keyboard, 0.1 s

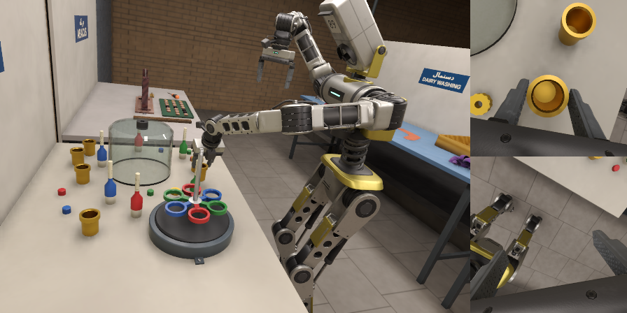R 170 147 1138, 0 100 0, -84 0 54, 110. L -53 481 1022, -18 91 38, 91 0 42, 51. Base. Camera 571, 6 39 92, 99 -16 0

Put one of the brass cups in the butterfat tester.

L> d11 r11 s16 q2 x10
